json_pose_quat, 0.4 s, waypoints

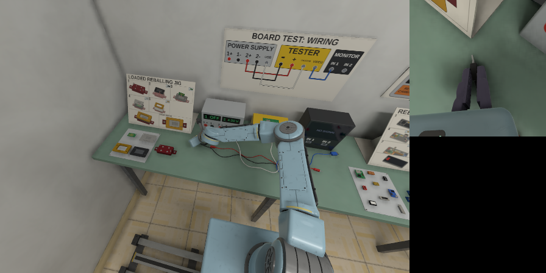R 610 365 18, 44 51 -74, 76 -65 0, 10. Base. Camera 17 200 748, 64 13 -76, 20 -98 0
{"arm": {"position": [0.610, 0.365, 0.018], "rotation": [0.151, -0.848, -0.388, -0.329], "gripper": 0.010}, "base": [0.000, 0.000, 0.000]}

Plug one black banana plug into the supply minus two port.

{"arm": {"position": [0.611, 0.334, 0.065], "rotation": [0.114, -0.885, -0.292, -0.344], "gripper": 0.000}}
